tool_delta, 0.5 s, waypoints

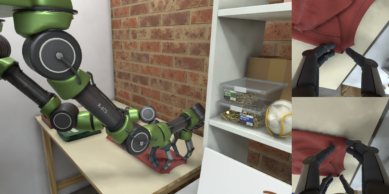R 171 553 937, 0 100 0, 79 0 -61, 26, tips 0 -22 146, 12 21 146, -12 21 147. L 64 552 848, 0 100 0, 83 0 -56, 26, tips 0 22 145, 12 -21 147, -12 -21 147. Base. Camera 587, 0 27 96, 100 0 0

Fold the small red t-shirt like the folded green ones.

R500500512500500499501t500500500i500500500m500501499 L501500513500500501501t500500500i500500500m500500500 B500500500
